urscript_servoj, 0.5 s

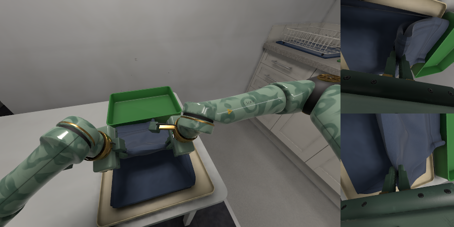R joints 100 41 -98 129 -143 83 -23, 463 -92 126, 36 23 -90, 93 -1 37, 8. L joints 59 27 -53 127 90 -128 25, 468 66 131, 37 -24 -90, 92 0 38, 9. Torso joints 236. Base. Head -15 42. Camera 192 -22 527, 72 -19 -67, -26 -97 0
servoj([1.7478, 0.7186, -1.7098, 2.2538, -2.5030, 1.4523, -0.3951]) # right
rq_move(237) # right
servoj([1.0327, 0.4636, -0.9203, 2.2099, 1.5772, -2.2294, 0.4343]) # left
rq_move(235) # left
set_torso([0.236])
set_base([0.000, 0.000, 0.0000])
set_head([-0.2644, 0.7317])

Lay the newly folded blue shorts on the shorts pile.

servoj([1.7350, 0.7180, -1.7196, 2.2743, -2.5139, 1.4614, -0.3767]) # right
rq_move(240) # right
servoj([1.0134, 0.4701, -0.9360, 2.2359, 1.5749, -2.2379, 0.4618]) # left
rq_move(243) # left
